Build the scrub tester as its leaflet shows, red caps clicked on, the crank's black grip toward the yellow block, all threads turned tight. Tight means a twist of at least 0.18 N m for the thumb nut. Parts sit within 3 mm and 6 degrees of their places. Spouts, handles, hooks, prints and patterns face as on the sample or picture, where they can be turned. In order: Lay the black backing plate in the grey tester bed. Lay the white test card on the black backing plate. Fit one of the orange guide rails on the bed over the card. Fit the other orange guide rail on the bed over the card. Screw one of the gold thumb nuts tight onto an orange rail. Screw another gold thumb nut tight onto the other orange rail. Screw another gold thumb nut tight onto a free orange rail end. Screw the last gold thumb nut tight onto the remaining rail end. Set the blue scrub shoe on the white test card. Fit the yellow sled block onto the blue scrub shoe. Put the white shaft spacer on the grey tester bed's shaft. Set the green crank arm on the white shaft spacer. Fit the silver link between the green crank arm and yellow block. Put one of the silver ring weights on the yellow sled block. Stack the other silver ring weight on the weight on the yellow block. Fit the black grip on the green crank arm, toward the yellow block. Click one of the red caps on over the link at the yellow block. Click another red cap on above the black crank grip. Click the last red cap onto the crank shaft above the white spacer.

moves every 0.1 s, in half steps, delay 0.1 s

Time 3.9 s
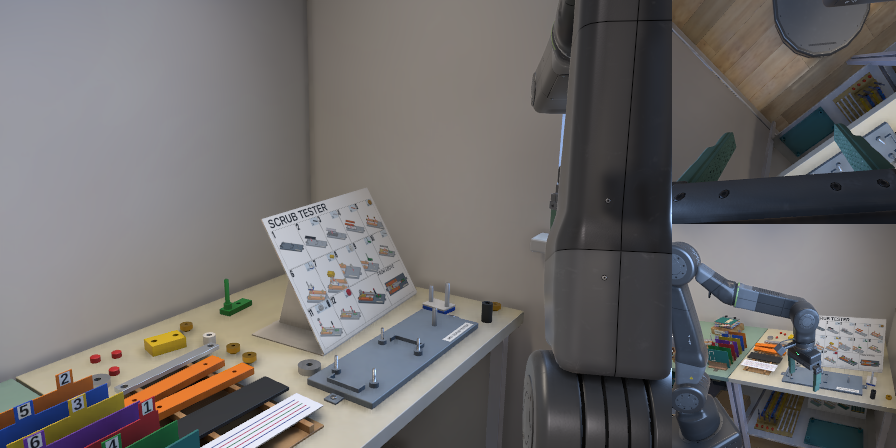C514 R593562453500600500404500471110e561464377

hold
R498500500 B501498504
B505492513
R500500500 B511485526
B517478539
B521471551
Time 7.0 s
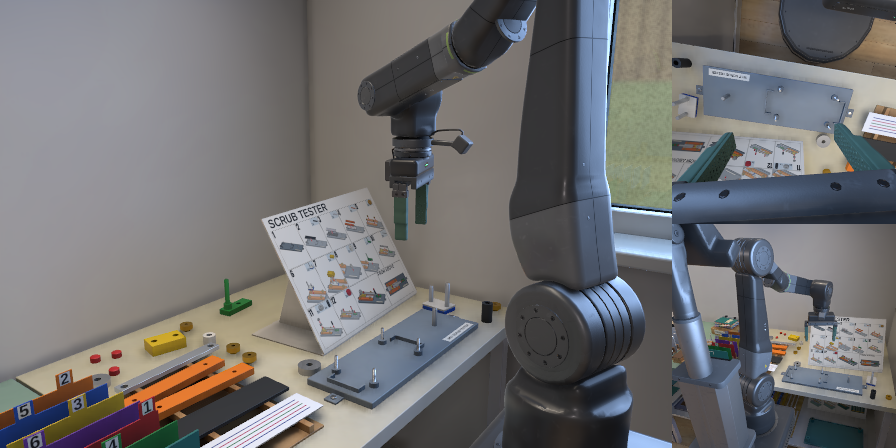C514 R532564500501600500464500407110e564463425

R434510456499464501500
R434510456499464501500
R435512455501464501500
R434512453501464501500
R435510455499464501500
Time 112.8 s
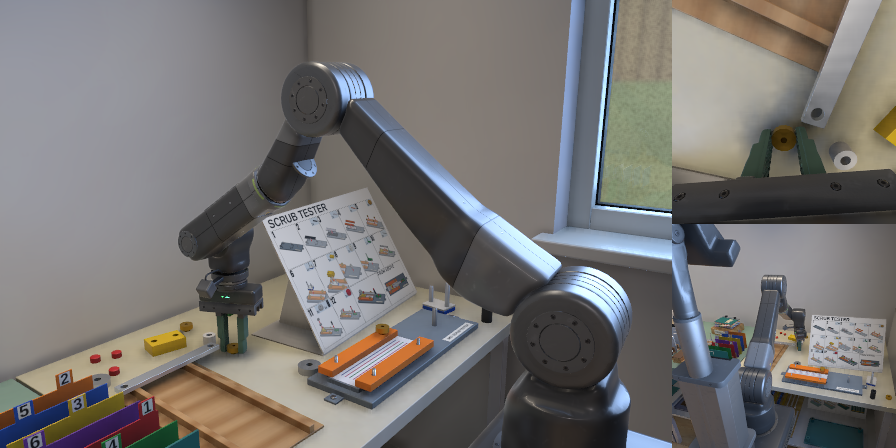C514 R451625511500600499403500522025e499506461

hold
R501498499500500500493
R501498499500500500504
hold
R500498500
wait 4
R501478499
R501458496501498501500
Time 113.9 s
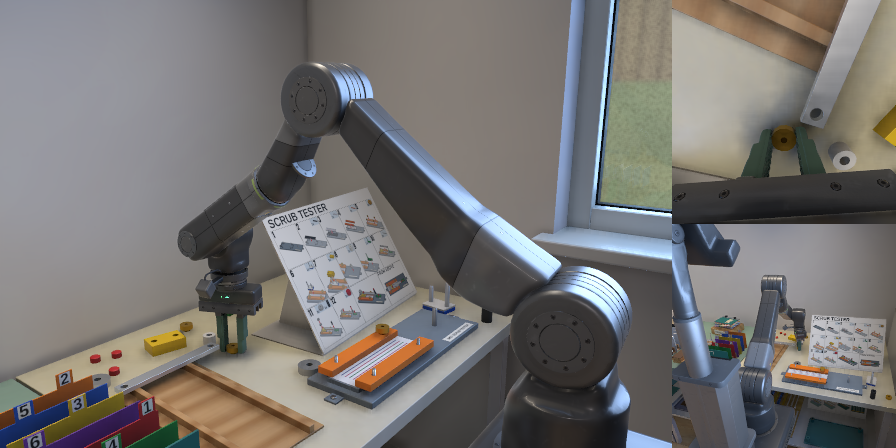C514 R451625511500600499403500522025e499506461

R499444490501490501500
R496442482501480499500
R492444469500472497500
R489452455499466499500
R486468443500464500500
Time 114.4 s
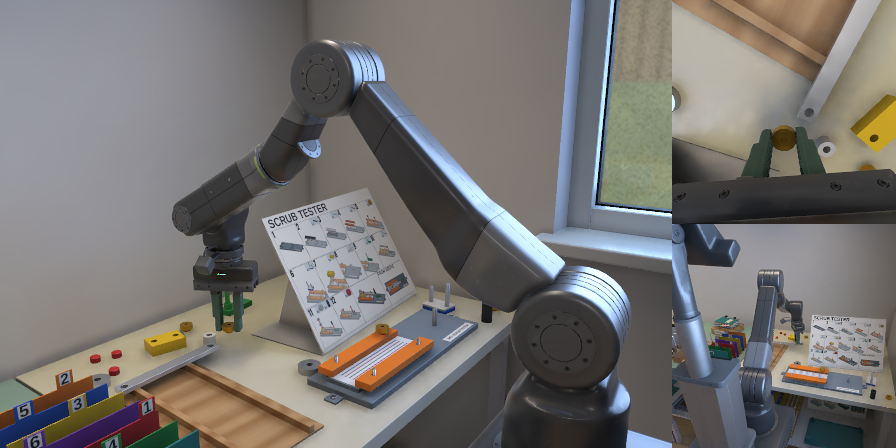C514 R449612507500600500400500509025e503498455

R485480436500464500500
R485490434500464500500
R490496434500464500500
R503500435499464501500
R518500439499464501500
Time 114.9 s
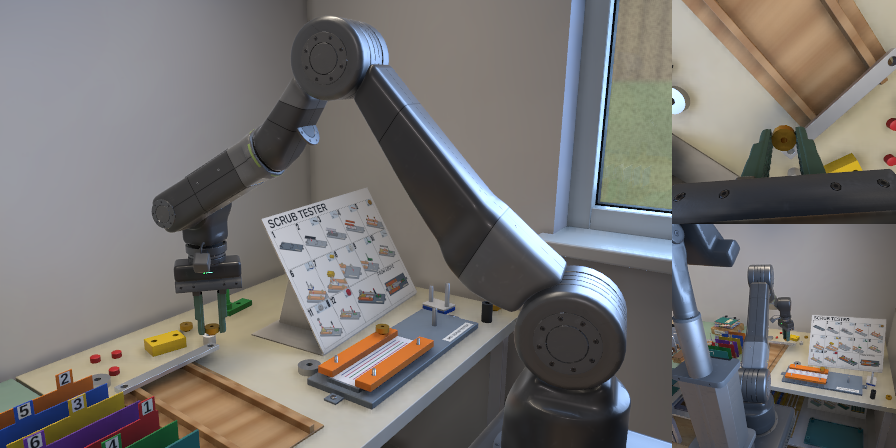C514 R445607490500600501403501475025e504492445

R540500449500464500500
R555500462500464500500
R564500476499464499500
R568500486499464499500
R569500493500464500500
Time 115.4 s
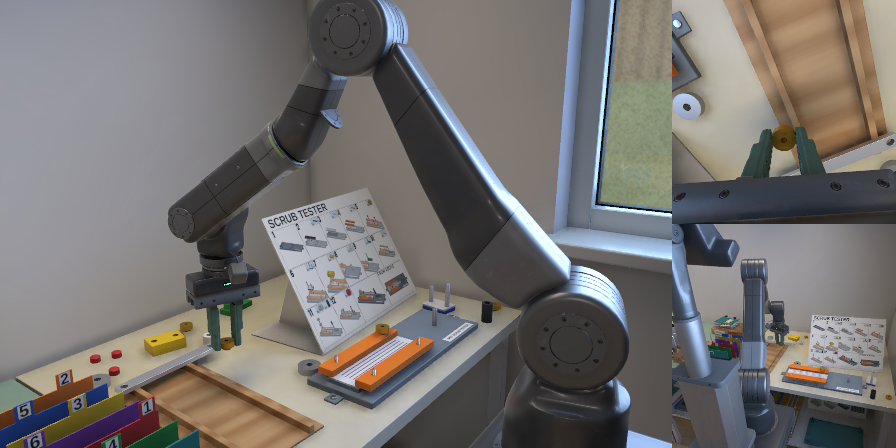C514 R456607478500600500418500443025e511485438

R569500496500464500500
R569502496500464500500
R569502496500464500500
R569502496501464499500
R571502494501464499500
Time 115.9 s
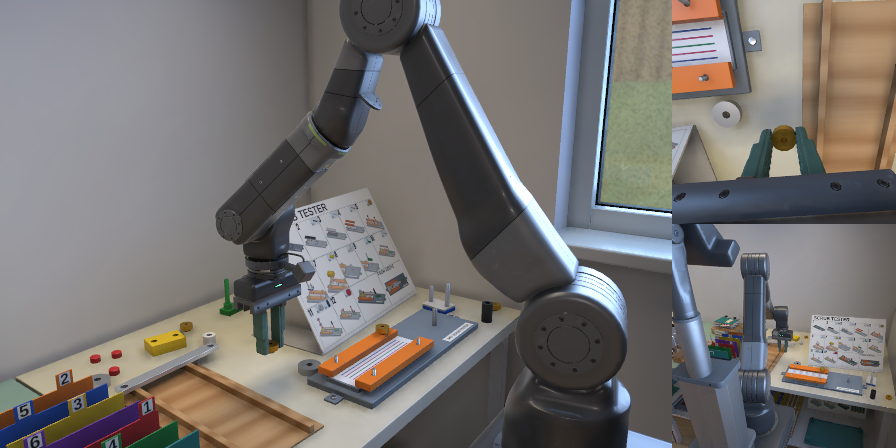C514 R475608477500600500442500419025e520479438

R569502493500464500500
R569504493499464499500
R569504493499464499500
R569504493500464500500
R568504492501464499500
